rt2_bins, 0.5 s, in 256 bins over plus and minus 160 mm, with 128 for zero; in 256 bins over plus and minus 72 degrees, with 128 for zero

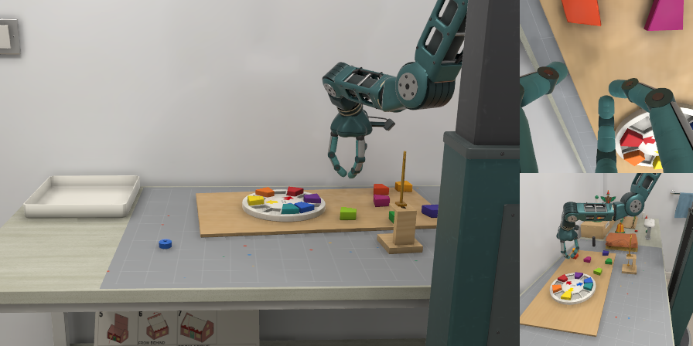R 495 156 72, 0 1 -100, -80 60 0, 36, tips 0 -54 153, 10 6 153, -10 6 153. Base. Camera -1004 432 497, 96 -4 -28, -3 -100 1

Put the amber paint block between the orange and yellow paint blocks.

0 154 43 119 128 128 57 193 128 128 128 128 128 128 128 128 128 128 128 128
